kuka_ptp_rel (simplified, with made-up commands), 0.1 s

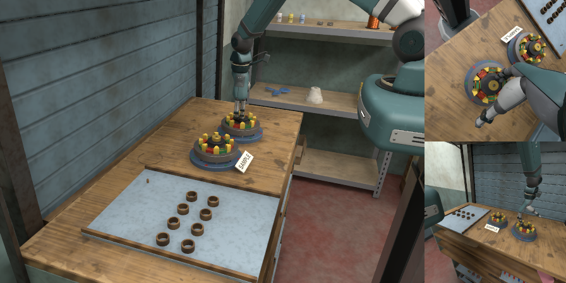R joints 33 55 87 37 -125, 504 -332 120, 2 -60 -80, -2 80 -60, 96, tips 15 -13 123, 21 105 124, 4 106 125. Torso joints 784. Base. Camera 270 846 571, 25 -85 -46, -95 -30 3

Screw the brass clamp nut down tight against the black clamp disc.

PTP_REL {A1 0.14, A2 -0.54, A3 1.10, A4 -0.69, A5 -10.45}
